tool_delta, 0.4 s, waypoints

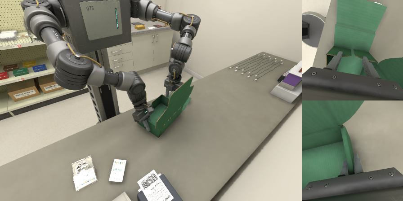R 17 601 453, 34 89 -29, -63 -1 -77, 10. L 156 544 642, 3 100 -4, 76 -5 -64, 61. Camera 630, 3 66 75, 100 -4 0

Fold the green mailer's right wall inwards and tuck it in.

R494502522499506499499 L502500513500501501501
